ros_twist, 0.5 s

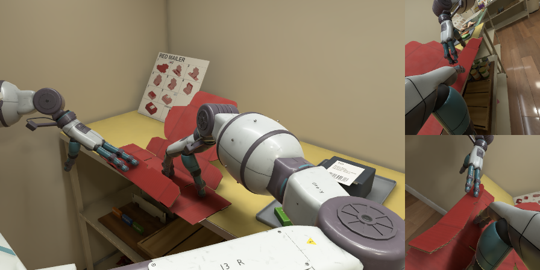R 705 109 870, 7 2 -100, 0 100 2, 119, tips 21 -12 151, 30 130 153, 6 131 155. L 569 381 851, 4 -4 -100, -52 85 -5, 119, tips 20 36 142, 37 -177 120, 5 -197 116. Base. Camera 141 -510 1377, 66 64 -40, 69 -72 0

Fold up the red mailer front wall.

right_twist: {linear: {x: 0.000, y: 0.000, z: 0.000}, angular: {x: 0.00, y: 0.00, z: 0.00}}
right_gripper: {position: 0.107}
right_thumb: {thumb_x: 0.000, thumb_y: 0.000, thumb_z: 0.000}
right_index: {index_x: 0.000, index_y: 0.000, index_z: 0.000}
right_middle: {middle_x: 0.000, middle_y: 0.000, middle_z: 0.000}
left_twist: {linear: {x: 0.001, y: -0.001, z: -0.001}, angular: {x: 0.00, y: 0.00, z: 0.00}}
left_gripper: {position: 0.119}
left_thumb: {thumb_x: 0.000, thumb_y: 0.000, thumb_z: 0.000}
left_index: {index_x: 0.000, index_y: 0.000, index_z: 0.000}
left_middle: {middle_x: 0.008, middle_y: 0.005, middle_z: 0.009}
cmd_vel: {linear: {x: 0.000, y: 0.000}, angular: {z: -0.002}}
